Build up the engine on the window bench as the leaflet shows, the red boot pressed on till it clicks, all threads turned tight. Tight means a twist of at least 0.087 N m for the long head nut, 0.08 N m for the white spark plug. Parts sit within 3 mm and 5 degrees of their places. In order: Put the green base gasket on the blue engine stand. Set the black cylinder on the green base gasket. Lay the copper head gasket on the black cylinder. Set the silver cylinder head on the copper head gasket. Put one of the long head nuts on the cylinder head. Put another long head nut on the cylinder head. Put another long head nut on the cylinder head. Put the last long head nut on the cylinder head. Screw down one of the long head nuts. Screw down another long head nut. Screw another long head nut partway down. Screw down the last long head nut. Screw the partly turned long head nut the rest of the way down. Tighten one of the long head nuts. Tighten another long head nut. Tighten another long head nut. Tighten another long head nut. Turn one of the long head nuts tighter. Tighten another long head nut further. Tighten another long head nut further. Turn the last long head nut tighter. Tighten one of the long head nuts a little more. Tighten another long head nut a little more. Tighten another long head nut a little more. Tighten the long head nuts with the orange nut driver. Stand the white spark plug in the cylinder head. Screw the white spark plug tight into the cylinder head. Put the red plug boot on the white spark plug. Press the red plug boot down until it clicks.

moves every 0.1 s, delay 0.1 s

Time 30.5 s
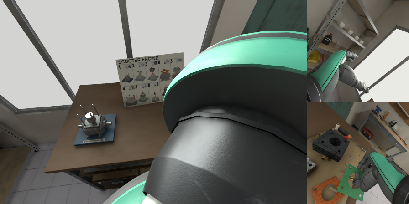C547 R569643334501600501597498524003t517533606i518558608m507544568r490541560l478540554e578580250 L361531212493510599599515505096t515512623i521394624m504394625r487393622l472396602e440600169 E446548

R446487495500486500500e499507511
R447488497500486500500e498511517
R446487500500485500500e496514522
R447487501500485500500e493518527
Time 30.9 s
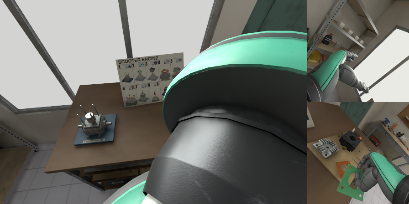C547 R546637331501600501590498544003t517533606i518558608m507544568r490541560l478540554e578583255 L361531212493510599599515505096t515512623i521394624m504394625r487393622l472396602e440600169 E446548

R447487503500485500500e489521531
R447487504499485501500t501500500i501497498e482523531
R447486505499486501500e474524529
R447487506500486500500e467524525
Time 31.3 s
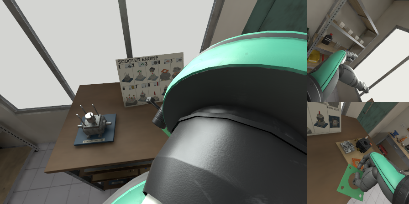C547 R523631332501600502578498563003t518532606i518558608m507544568r490541560l478540554e573591268 L361531212493510599599514505096t515512623i521394624m504394625r487393622l472396602e439600169 E446548

R447487507500485500500e463523521
R447487506500485500500e457522514
R447487506500485500500e454519509
R447487507500485501500e455515510
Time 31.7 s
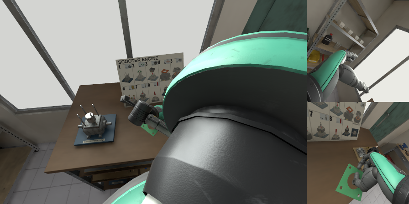C547 R500626335501600502562497578004t518532606i519557607m507544568r490541560l478540554e557602277 L361532212493510599599515505096t515512623i521394624m504394625r487393622l472396602e440600169 E446548

R448486509500485501500e458510515
R449486510501486500500
R449486512501486500500
R449487514500485501500
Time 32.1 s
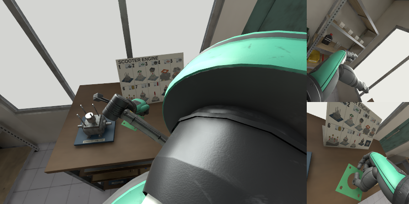C547 R477620338501600503543497590004t518532606i519557607m507544568r490541560l478540554e538607284 L361531212493510599599515505096t515512623i521394624m504394625r487393622l472396602e440600169 E446548

R449487516500485501500
R450487517500486501500
R451487518500486501500
R452487520500486502500e468489523
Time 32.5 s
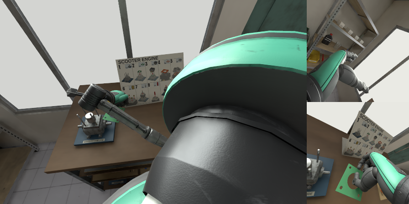C547 R455614345501600504523496597004t518532606i519557607m507544568r490541560l478540554e521605294 L361532212493510599599515505096t515512623i521394624m504394625r487393622l472396602e440600169 E446548

R452487521500485502500
R453487522501486501500
R455488520501487501500
R461491517500488502500e482482525
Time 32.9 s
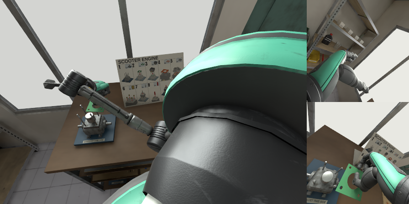C547 R434608354500600504502496600004t518532606i519557607m507544568r490541560l478540554e506599303 L361531212493510599599514505096t515512623i521394624m504394625r487393622l472396602e440600169 E446548

R475501511500492502500e497486526
R490510506e506493518
R498509502
hold
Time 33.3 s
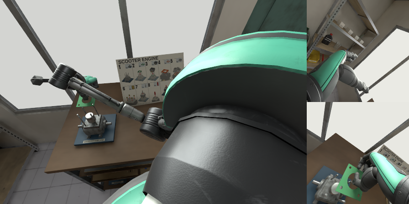C547 R422608359499600504490495599004t518532606i519557607m507544568r490541560l478540554e502594312 L361532212493510599599514505096t515512623i521394624m504394625r487393622l472396602e440600169 E446548

hold
R500501500
R499501499499500500500
R497505495497499499500e499497504
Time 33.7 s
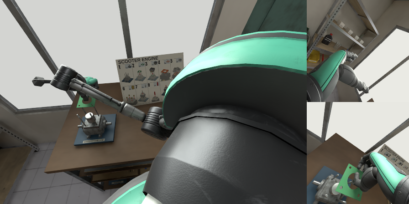C547 R422609359498600504490495599004t518532606i519557607m507544568r490541560l478540554e503594312 L361532212493510599599514505096t515512623i521394624m504394625r487393622l472396602e440600169 E446548

R495509491495499498500e498495507
R494512488494500498500e495496504
R492513487493500498500t500502498i500498499e494497502
R494512491495500499500e497497503
